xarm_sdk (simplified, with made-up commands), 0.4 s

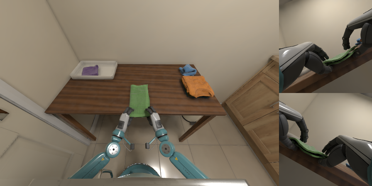R 450 -52 816, 76 36 -54, 57 0 82, 26, tips 15 26 125, 21 66 126, 4 68 126. L 447 48 816, 76 -36 -54, -57 0 -82, 26, tips 15 -26 125, 21 -67 125, 4 -66 125. Base. Head 0 49. Camera 149 0 1352, 66 0 -75, 0 -100 0
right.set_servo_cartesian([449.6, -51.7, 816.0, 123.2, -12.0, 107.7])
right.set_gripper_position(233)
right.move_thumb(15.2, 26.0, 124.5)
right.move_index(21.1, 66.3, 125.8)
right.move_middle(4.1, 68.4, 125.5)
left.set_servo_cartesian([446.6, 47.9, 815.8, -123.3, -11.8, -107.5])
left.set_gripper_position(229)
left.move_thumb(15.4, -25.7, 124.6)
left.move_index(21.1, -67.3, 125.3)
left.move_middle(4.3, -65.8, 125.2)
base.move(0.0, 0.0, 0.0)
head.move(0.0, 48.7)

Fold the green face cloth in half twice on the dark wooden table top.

right.set_servo_cartesian([444.8, -51.6, 810.4, 123.2, -12.0, 107.7])
right.set_gripper_position(72)
right.move_thumb(15.2, 35.7, 124.6)
right.move_index(21.1, 57.6, 125.9)
right.move_middle(4.1, 58.8, 125.5)
left.set_servo_cartesian([442.3, 48.1, 811.5, -123.2, -11.7, -107.5])
left.set_gripper_position(82)
left.move_thumb(15.4, -35.0, 124.7)
left.move_index(21.3, -60.2, 125.5)
left.move_middle(4.3, -59.2, 125.2)
base.move(0.2, 0.0, 0.0)
head.move(0.1, 48.7)
